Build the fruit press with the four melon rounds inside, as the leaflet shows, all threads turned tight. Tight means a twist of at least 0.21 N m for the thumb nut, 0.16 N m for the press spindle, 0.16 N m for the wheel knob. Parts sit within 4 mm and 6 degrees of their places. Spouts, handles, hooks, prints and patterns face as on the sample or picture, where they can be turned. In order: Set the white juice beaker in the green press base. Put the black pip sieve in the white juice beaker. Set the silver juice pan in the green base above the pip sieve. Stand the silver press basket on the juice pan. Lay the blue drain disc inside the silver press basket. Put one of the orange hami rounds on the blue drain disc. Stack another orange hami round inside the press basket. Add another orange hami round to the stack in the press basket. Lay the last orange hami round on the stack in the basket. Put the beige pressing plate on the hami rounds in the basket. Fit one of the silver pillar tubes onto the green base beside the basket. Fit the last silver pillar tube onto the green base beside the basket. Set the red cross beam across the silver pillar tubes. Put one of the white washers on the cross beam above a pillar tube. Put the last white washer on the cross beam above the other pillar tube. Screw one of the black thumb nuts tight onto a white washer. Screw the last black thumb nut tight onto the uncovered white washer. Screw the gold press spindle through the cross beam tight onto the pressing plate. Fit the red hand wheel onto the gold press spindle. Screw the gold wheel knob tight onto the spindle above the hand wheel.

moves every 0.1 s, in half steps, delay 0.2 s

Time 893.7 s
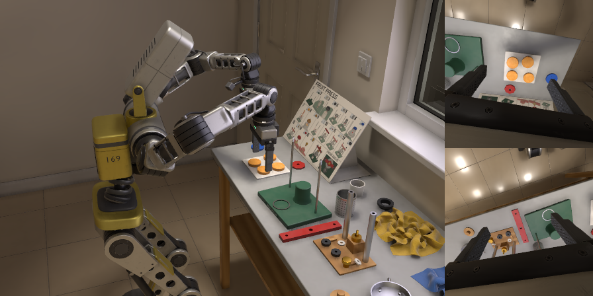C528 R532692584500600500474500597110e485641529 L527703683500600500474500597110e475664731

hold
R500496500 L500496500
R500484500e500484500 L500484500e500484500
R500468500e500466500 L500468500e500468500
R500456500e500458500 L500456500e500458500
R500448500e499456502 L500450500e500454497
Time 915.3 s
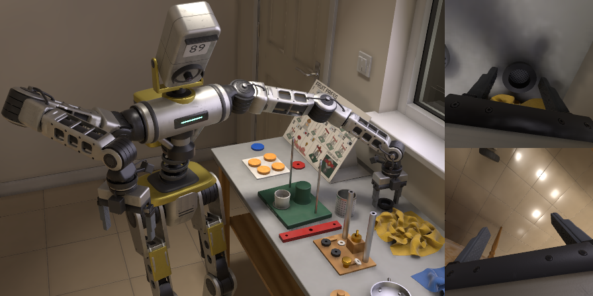C528 R446688490500600500594500466110e384620525 L649762626500600500597500526057e588677649

hold
L500500500500500500492
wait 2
L498484499
L492468497502504501500
L475456494503510502500
L456446486505516504500
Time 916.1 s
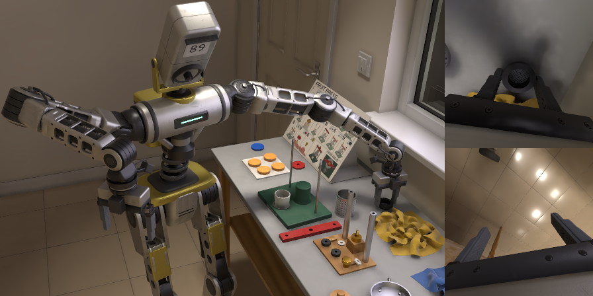C528 R447688490500600500594500466110e384620525 L648759625500600501597500525057e588674651

L442434478505520506500
L433426469504524508500
L426430462504526508500
L421436456504524508500
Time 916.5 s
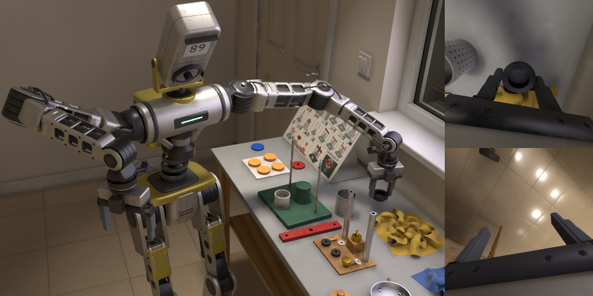C528 R446688491500600500594500466110e384620525 L638747621497600504599502513057e586667662

L416446452504524508500
L412454451503524507500
L407462451501524508500
L406470452501526508500
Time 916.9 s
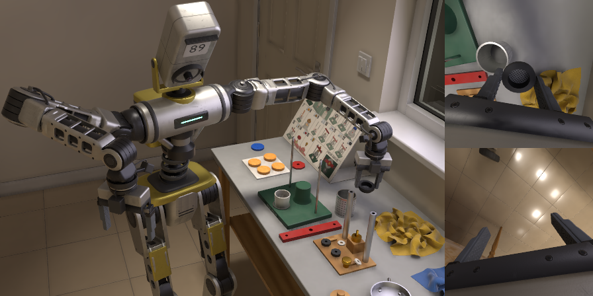C528 R446688490500600500594500466110e384620525 L618732610494599508599507492057e584664666

L403476453500526507500
L402480451499528504500e508496486
L402484451498530503500e511496478
L403488450496532505500e512500469
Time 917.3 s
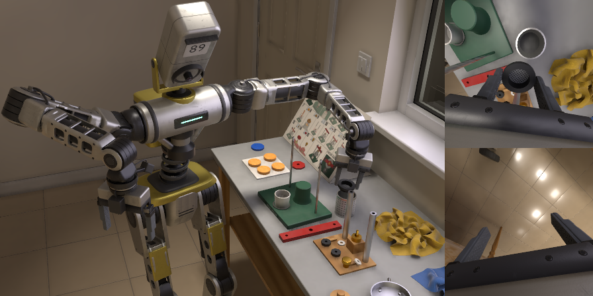C528 R447688490500600500594500466110e384620525 L597727600492599510595511472057e585663664

L405492447495534504500e514506456
L405494444495536504500e517506443
L406496442495540504500
L410498440494542501500
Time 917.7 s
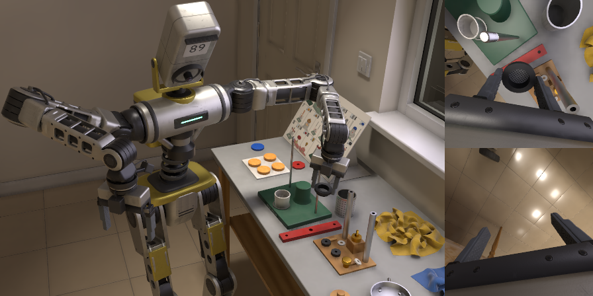C528 R446688491500600500594500466110e384620525 L579725590492599509587511451057e588664655

L411500439494542501500
L410502437494542501500
L411502436494542501500
L412502437494542501500e490506397
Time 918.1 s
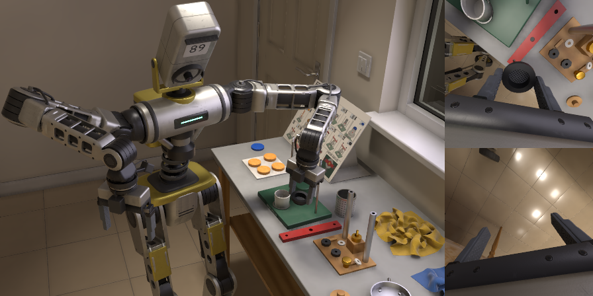C528 R446688491500600500594500466110e384620525 L556724575494600507563509423057e590666635

L412500437494542501500e483500397
L410500437493542500500
L411500436494542501500
L411502439496542499500
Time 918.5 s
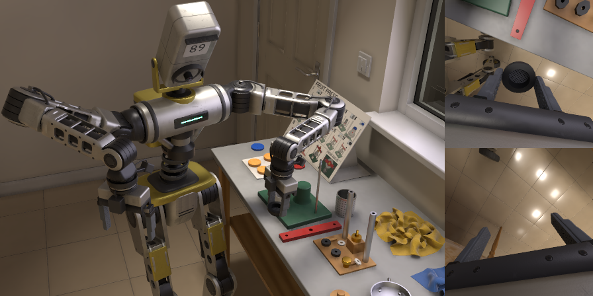C528 R446688491500600500594500466110e384620525 L539725562496600505539507408057e586668611

L411502439496542499500
L411500436496542499500
L411500436496542499500
L412502437496542499500
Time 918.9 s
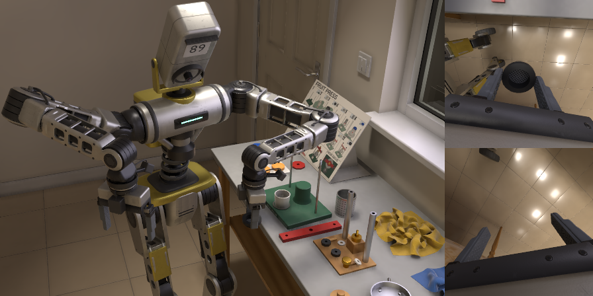C528 R446688491500600500594500466110e384620525 L519725548498600503508504400057e574669589

L416502439496540499500
L422500444496538499500
L440500457496530499500
L461500472497520500500
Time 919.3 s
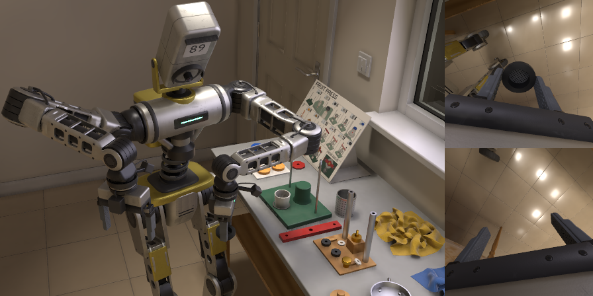C528 R446688490500600500594500466110e384620525 L498725533500600501473501404057e557669574

L481500486
hold
L500500500500500500500
hold
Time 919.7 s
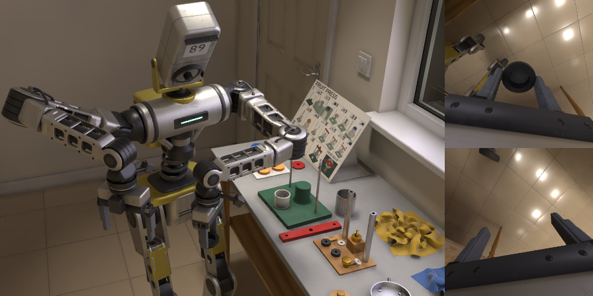C528 R446688490500600500594500466110e384620525 L492725529500600500464500407057e552669570

hold
B500500504
B500500511
B500500520
B500500527
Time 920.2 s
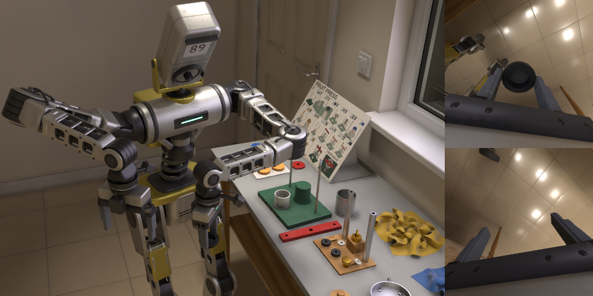C528 R449688490500600500595500468110e385620523 L494725530500600500466500406057e552669572

R503500500 B500500535
B500500542
L502500501 B500500549
B500500554
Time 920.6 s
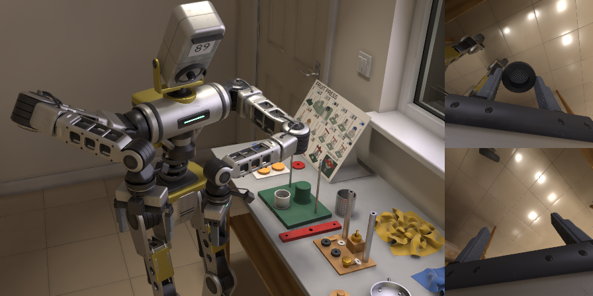C528 R464688489500600501598500479110e396620516 L504725534500600500477500403057e556669581

B500500560
R502500501 B500500566
B500500570
L502500501 B500500573
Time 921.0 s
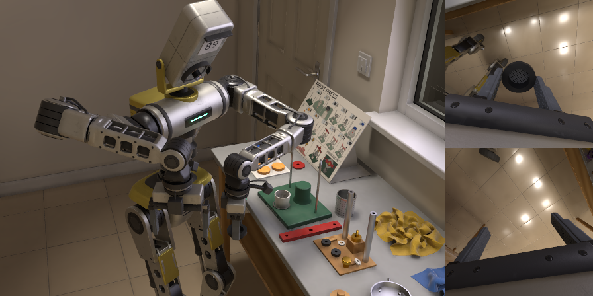C528 R484688491500600501600500495110e415620505 L517725542500600500494500400057e561669599

B500500577
B500500580
B500500581
B500500581
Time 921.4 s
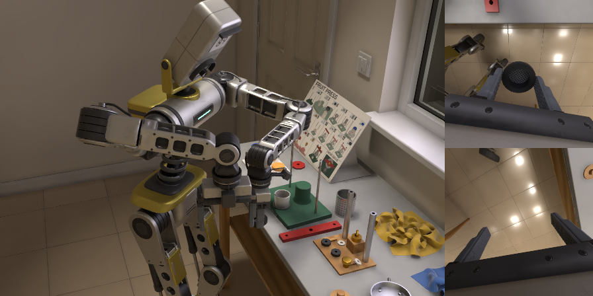C528 R516688501500600501598500522110e442620497 L534725559500600500520500402057e562669622

B500500581
B500500581
B500500579
B500500577
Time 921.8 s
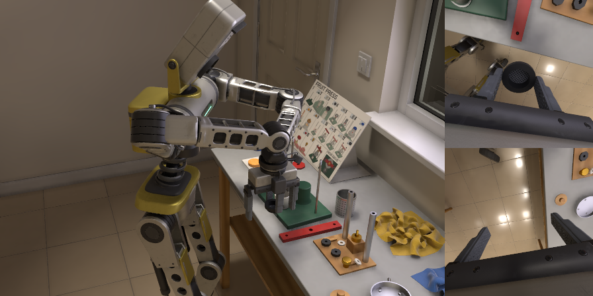C528 R540688516500600501590500543110e472620495 L544725575500600500541500409057e557669647

B500500573
B500500570
B500500565
B500500560
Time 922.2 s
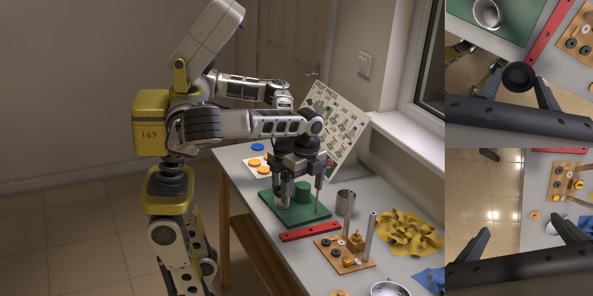C528 R560688536500600500578500562110e499620500 L551725595500600500561500421057e547669667

B500500554
B500500548
B500500541
R500500497 L501500498 B500500534
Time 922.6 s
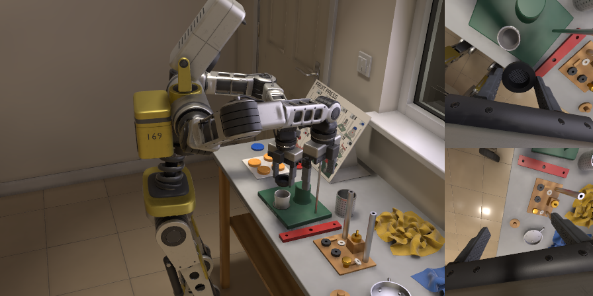C528 R572688553500600500567500574110e517620508 L553725610500600500573500432057e537669681

B500500527
B500500519
B500500511
R498500499 L500498497
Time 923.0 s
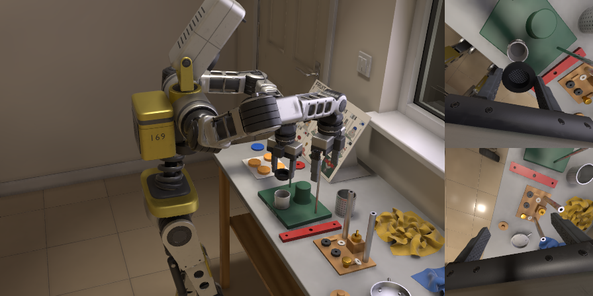C528 R577688562500600500560500580110e526620513 L553725618500600500579500439057e531669686

hold
hold
hold
L500510503
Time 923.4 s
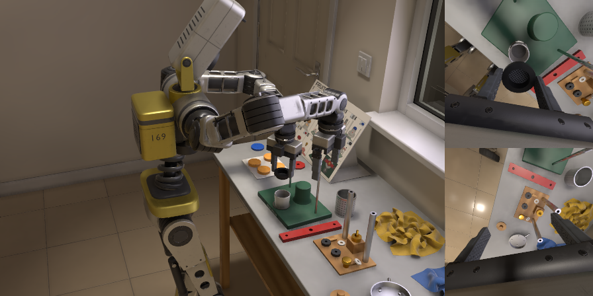C528 R577688563500600500560500580110e527620513 L553725618500600500579500439057e530669687

L499522504500498500500
L501544506
L500562507500498500500
L500558507
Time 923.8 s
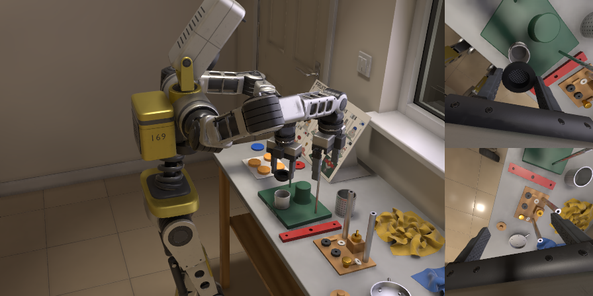C528 R577688563500600500560500580110e527620513 L553730619500600500580500440057e530671687

L499542504
L499522502
hold
hold
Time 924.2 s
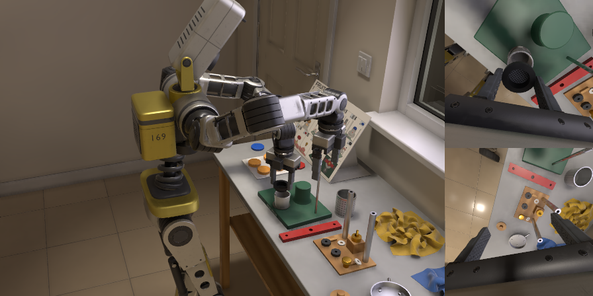C528 R577688563500600500560500580110e527620513 L553740620500600500580500440057e529676687

hold
L508512506
L513524512
L509528511
L504524505
